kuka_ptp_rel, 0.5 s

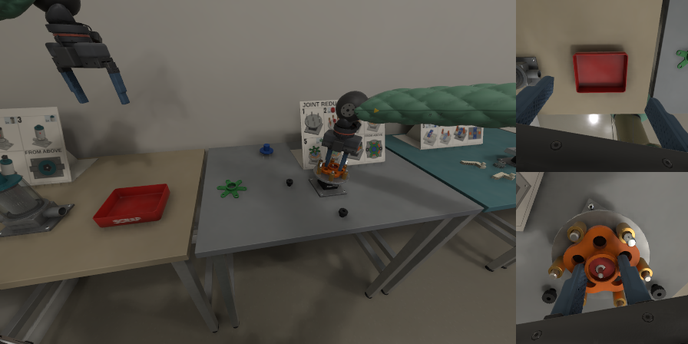R joints 115 43 -111 111 -75 80 88, 721 -158 103, 0 0 -100, -42 -91 0, 38. L joints 2 115 19 113 121 -98 35, 554 523 342, 0 1 -100, 11 -99 -1, 110. Torso joints 556. Base. Camera 146 19 452, 80 15 -58, 19 -98 0

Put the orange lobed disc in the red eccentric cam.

R: PTP_REL {A1 -0.55, A2 0.05, A3 -0.22, A4 0.13, A5 -0.60, A6 -0.46, A7 0.12}
R: GRIP(0.0)
